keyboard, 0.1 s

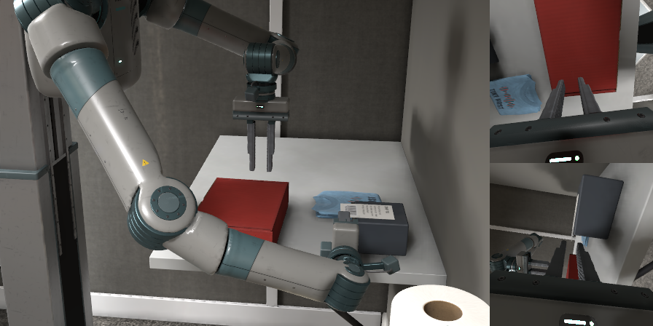R 207 559 1210, 14 0 99, -1 100 0, 23. L 38 507 1431, 0 100 0, -99 0 14, 30. Base. Camera 634, 0 33 94, 100 0 0

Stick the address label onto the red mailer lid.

R> r1 w2 x3
